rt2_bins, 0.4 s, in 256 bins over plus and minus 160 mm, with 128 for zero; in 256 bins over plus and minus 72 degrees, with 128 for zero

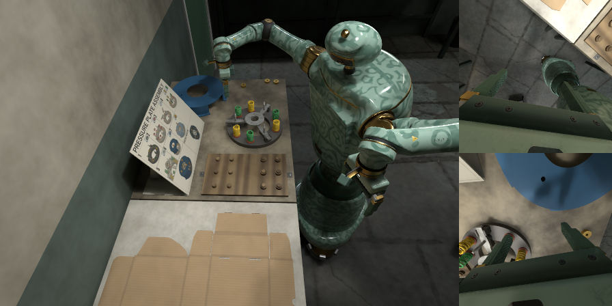R 459 -403 106, 0 1 -100, -21 -98 -1, 100. L 284 379 220, 0 0 -100, 0 -100 0, 110. Base. Camera 694 710 925, -12 -65 -75, -96 28 -8

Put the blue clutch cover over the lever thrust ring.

0 157 101 125 127 128 128 65 128 128 128 128 128 128 0 128 128 128
